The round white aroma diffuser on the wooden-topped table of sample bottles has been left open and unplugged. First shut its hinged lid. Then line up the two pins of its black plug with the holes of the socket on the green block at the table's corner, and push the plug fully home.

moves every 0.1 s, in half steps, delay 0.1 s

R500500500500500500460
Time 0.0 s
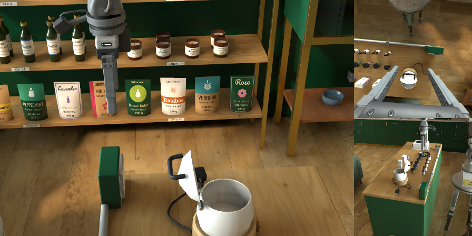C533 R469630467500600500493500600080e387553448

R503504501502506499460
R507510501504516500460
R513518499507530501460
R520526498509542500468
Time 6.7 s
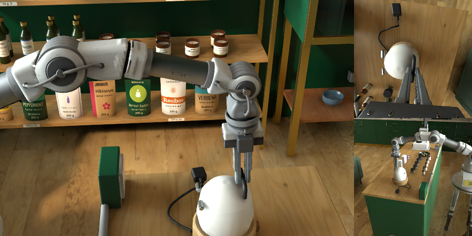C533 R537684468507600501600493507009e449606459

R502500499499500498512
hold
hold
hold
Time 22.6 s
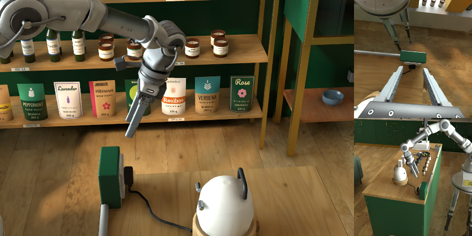C533 R471675506461592497493500600054e431581463

hold
hold
hold
hold
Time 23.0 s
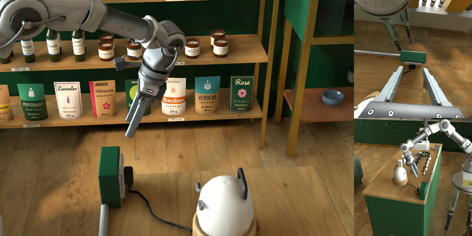C533 R471675506461592497493500600054e431581463

done
